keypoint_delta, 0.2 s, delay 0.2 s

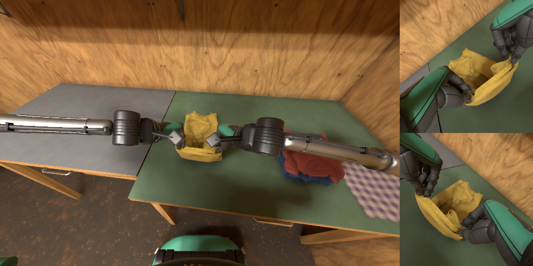R 66 379 277, -16 99 4, -18 -7 98, 0, tips 15 38 125, 22 51 126, 4 53 125, -12 47 122, -28 49 109. L -69 381 289, 17 99 1, -34 7 -94, 0, tips 12 -44 125, 21 -55 127, 3 -52 125, -13 -47 122, -28 -49 110. Base. Head 0 40. Camera 1292, 0 74 68, 100 0 0

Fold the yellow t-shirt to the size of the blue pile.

R502484527497499509497498508t504536482i497480491m501491496r500500500l500500500 L499483525505501509504499509t507468484i498521491m501507497r500500500l500500500 B500500500
